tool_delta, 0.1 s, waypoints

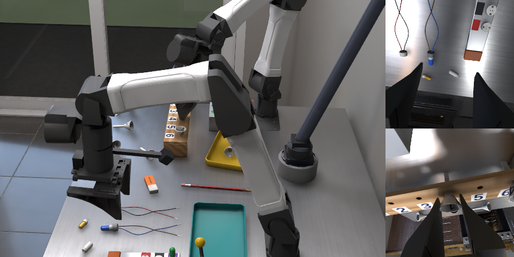R -18 785 1364, -49 87 2, -5 0 -100, 29. L -137 734 909, -3 100 4, -11 3 -99, 75. Camera 851, 1 52 85, 100 -1 0

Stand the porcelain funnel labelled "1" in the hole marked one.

R480500465500500500497
